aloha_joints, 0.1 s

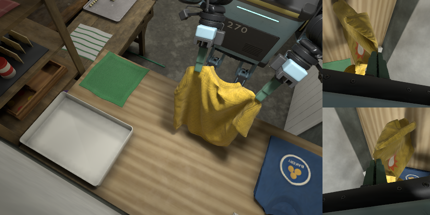R joints 136 29 -88 94 91 -84 -26, 540 -93 484, 53 14 -84, -85 -1 -53, 2. L joints 130 32 -81 94 91 -83 -30, 547 102 486, 51 -24 -83, 85 -1 52, 2. Torso joints 480. Base. Camera 961 -24 991, -43 -18 -89, -47 88 4
[2.273, 0.565, -1.417, 1.637, 1.584, -1.446, -0.519, 0.02, 2.372, 0.506, -1.536, 1.640, 1.593, -1.462, -0.449, 0.02, 0.480, 0.000, 0.000, 0.000]

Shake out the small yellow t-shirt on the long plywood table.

[2.272, 0.566, -1.415, 1.637, 1.586, -1.445, -0.524, 0.00, 2.372, 0.506, -1.536, 1.640, 1.593, -1.463, -0.448, 0.03, 0.480, 0.000, 0.000, 0.000]
